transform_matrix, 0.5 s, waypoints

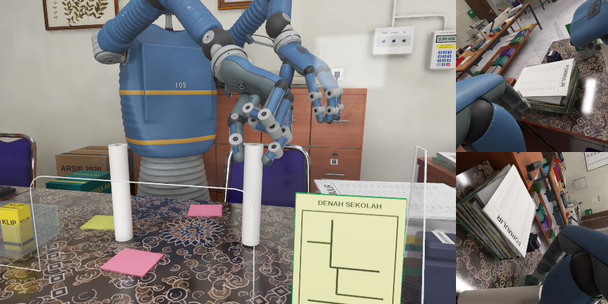R 1010 -228 198, 35 -49 -80, 82 57 1, 17, tips 27 46 198, 28 105 200, 11 72 101, -19 69 90. L 824 87 256, 0 0 -100, -100 0 0, 154, tips 26 17 196, 37 -167 199, 7 -168 200, -22 -169 194. Camera 1500 -602 319, -83 53 -19, 54 84 0
right matrix: -0.449 0.821 0.353 1.010 0.658 0.571 -0.490 -0.228 -0.604 0.013 -0.797 0.198; gripper: 0.017; thumb: 0.027 0.046 0.198; index: 0.028 0.105 0.200; middle: 0.011 0.072 0.101; ring: -0.019 0.069 0.090
left matrix: 0.000 -1.000 -0.003 0.824 -1.000 0.000 0.001 0.087 -0.001 0.003 -1.000 0.256; gripper: 0.154; thumb: 0.026 0.017 0.196; index: 0.037 -0.167 0.199; middle: 0.007 -0.168 0.200; ring: -0.022 -0.169 0.194

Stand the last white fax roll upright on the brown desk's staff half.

right matrix: -0.444 0.822 0.358 1.010 0.647 0.570 -0.507 -0.228 -0.620 0.007 -0.784 0.192; gripper: 0.002; thumb: 0.027 0.055 0.196; index: 0.029 0.098 0.198; middle: 0.011 0.071 0.102
left matrix: 0.000 -1.000 -0.001 0.824 -1.000 0.000 0.000 0.086 0.000 0.001 -1.000 0.256
